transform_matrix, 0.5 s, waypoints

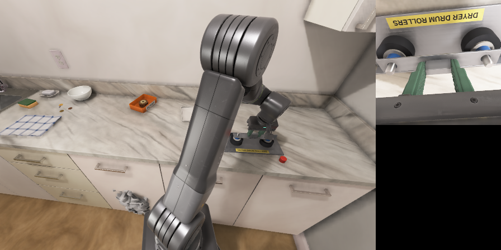R 397 -402 81, 31 -7 -95, 21 98 0, 38. Base. Camera -86 -13 600, 75 -10 -66, -13 -99 0
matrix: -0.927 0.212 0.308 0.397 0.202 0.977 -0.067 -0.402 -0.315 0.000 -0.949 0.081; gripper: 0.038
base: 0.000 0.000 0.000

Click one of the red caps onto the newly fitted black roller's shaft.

matrix: -0.928 0.210 0.308 0.397 0.200 0.978 -0.065 -0.402 -0.314 0.001 -0.949 0.080; gripper: 0.055
